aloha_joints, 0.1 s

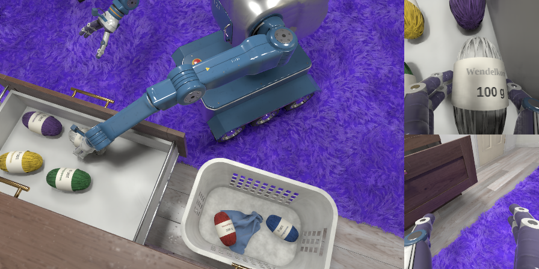R joints 137 17 122 -22 46 92, 627 -232 480, 86 20 -48, 14 -98 -16, 126, tips 0 -75 146, 12 74 147, -12 74 147. L joints 97 0 28 31 -49 16, 797 131 402, 36 -39 -85, -83 -56 -10, 81, tips 0 63 145, 12 -38 147, -12 -32 147. Torso joints 226. Camera 574 670 1512, -16 -32 -93, -90 44 0
[1.692, -0.004, 0.494, 0.546, -0.851, 0.273, 0.64, 0.000, 0.063, 0.145, 0.012, -0.038, 0.147, -0.012, -0.032, 0.147, 2.385, 0.301, 2.133, -0.381, 0.794, 1.613, 1.00, 0.000, -0.075, 0.146, 0.012, 0.074, 0.147, -0.012, 0.074, 0.147, 0.226]

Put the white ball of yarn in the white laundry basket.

[1.692, -0.004, 0.494, 0.546, -0.851, 0.273, 0.52, 0.000, 0.046, 0.145, 0.012, -0.033, 0.146, -0.012, -0.027, 0.146, 2.385, 0.301, 2.134, -0.381, 0.794, 1.613, 1.00, 0.000, -0.075, 0.146, 0.012, 0.074, 0.147, -0.012, 0.074, 0.147, 0.226]
